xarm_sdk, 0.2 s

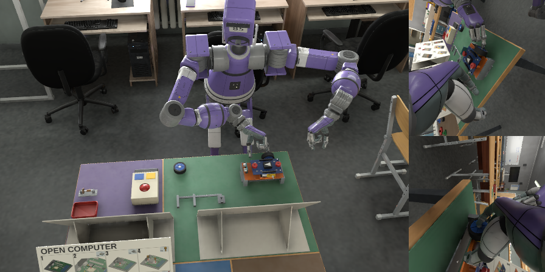R 422 63 54, 78 1 -62, -1 100 0, 41, tips 15 8 124, 16 84 125, 6 43 74, -10 40 66. L 489 299 153, 48 12 -87, 5 99 16, 17, tips 15 -24 124, 15 -69 125, 7 -43 74, -10 -40 66. Base. Camera 1602 -276 1363, -71 5 -70, 8 100 -1
right.set_servo_cartesian([421.9, 63.0, 53.8, 179.8, 51.5, -179.7])
right.set_gripper_position(359)
right.move_thumb(15.1, 8.3, 124.4)
right.move_index(16.1, 84.4, 125.3)
right.move_middle(6.4, 43.3, 73.9)
right.move_ring(-10.2, 40.2, 66.0)
left.set_servo_cartesian([488.7, 299.1, 152.6, 169.7, 27.8, 172.3])
left.set_gripper_position(153)
left.move_thumb(15.1, -23.9, 124.0)
left.move_index(15.0, -69.3, 125.5)
left.move_middle(6.6, -43.1, 73.9)
left.move_ring(-9.8, -40.2, 66.0)
base.move(0.0, 0.0, 0.0)

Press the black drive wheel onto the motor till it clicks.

right.set_servo_cartesian([435.3, 61.6, 50.9, 180.3, 51.7, -180.2])
right.set_gripper_position(361)
right.move_thumb(15.2, 7.8, 124.5)
right.move_index(15.1, 85.6, 125.4)
right.move_middle(6.4, 43.7, 73.2)
right.move_ring(-10.2, 40.2, 65.5)
left.set_servo_cartesian([490.0, 299.2, 151.8, 169.7, 27.7, 172.3])
left.set_gripper_position(152)
left.move_thumb(15.2, -23.8, 124.0)
left.move_index(14.9, -68.5, 124.7)
left.move_middle(6.5, -43.9, 73.5)
left.move_ring(-9.8, -40.2, 66.1)
base.move(-0.1, 0.0, 0.0)
